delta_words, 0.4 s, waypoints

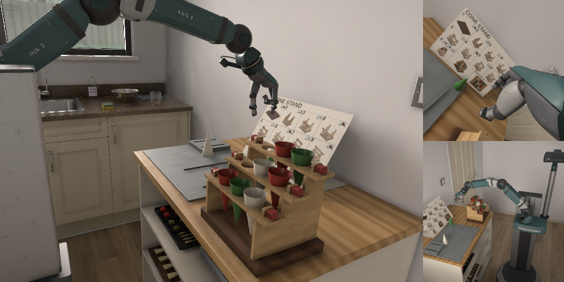R 169 191 917, 3 100 -5, 88 0 48, 35, tips 15 12 124, 15 81 125, 7 43 74. Base. Camera 473, 1 31 95, 100 -4 0

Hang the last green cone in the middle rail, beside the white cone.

R right 20 down 3 away 28 tipaway 24 cw 29 tipleft 6 open 1t500500500m500500500 B500500500
